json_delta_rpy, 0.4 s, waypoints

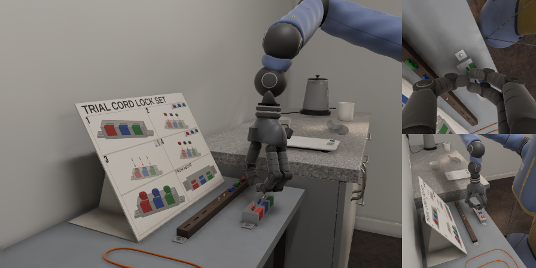R 481 123 47, -4 12 -99, -95 29 7, 0, tips 0 -9 158, 15 9 160, -15 6 159. Camera 47 806 334, 67 -72 -18, -73 -69 1

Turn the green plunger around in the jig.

{"arm": {"position": {"x": -2.7, "y": -1.1, "z": -0.1}, "rotation": {"roll": 0.0, "pitch": 0.1, "yaw": 28.8}, "thumb": {"thumb_x": 0.0, "thumb_y": 2.5, "thumb_z": -1.0}, "index": {"index_x": 0.0, "index_y": -3.0, "index_z": -2.0}, "middle": {"middle_x": 0.0, "middle_y": -0.7, "middle_z": -0.5}}}
